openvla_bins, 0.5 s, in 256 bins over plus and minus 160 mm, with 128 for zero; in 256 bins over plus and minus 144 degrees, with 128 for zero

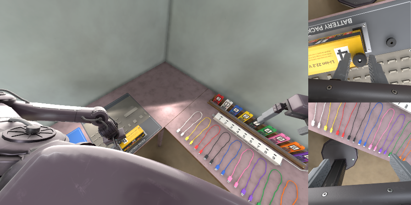R 430 77 378, 0 58 81, 94 28 -20, 110. L -215 242 691, 0 58 81, -92 33 -23, 32. Base. Head 20 54. Camera 1609, 0 -58 -81

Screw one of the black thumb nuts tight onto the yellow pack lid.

128 128 128 128 128 128 255 128 128 128 128 97 85 75 128 128 128 128 128
